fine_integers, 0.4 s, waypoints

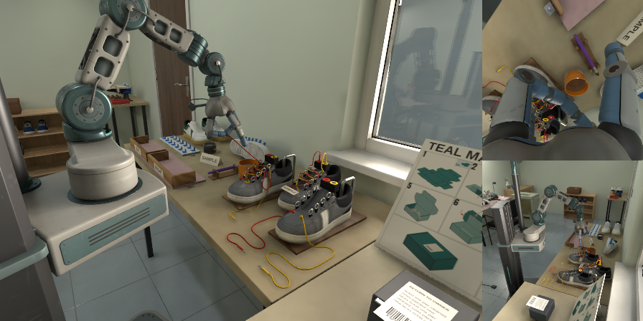R 517 10 178, 11 -12 -99, 97 -21 14, 0, tips 0 -7 127, 102 0 154, 0 7 128, -101 0 154. Base. Camera -229 -583 456, 77 54 -35, 58 -82 0
51738,1021,17818,23248,18596,201,0,0,-717,12729,10183,0,15414,0,684,12755,-10081,0,15381,0,0,0

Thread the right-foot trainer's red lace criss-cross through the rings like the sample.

45762,10675,17295,22831,21303,-69,100,0,33,11979,9990,0,15512,0,-465,11605,-9692,0,15566,3,0,-1
